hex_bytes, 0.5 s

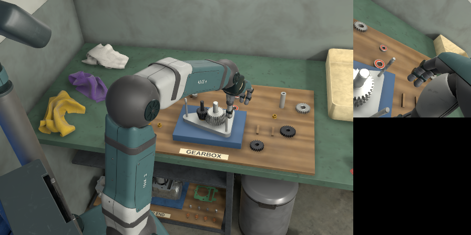R 136 783 901, -3 100 3, 63 0 78, 66, tips 15 6 125, 24 87 125, 6 87 126. Base. Camera 930, -5 67 74, 100 7 0

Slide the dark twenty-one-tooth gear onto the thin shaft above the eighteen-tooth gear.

4B5804BF87FF8089A14F2800800800800800800800800800800800800
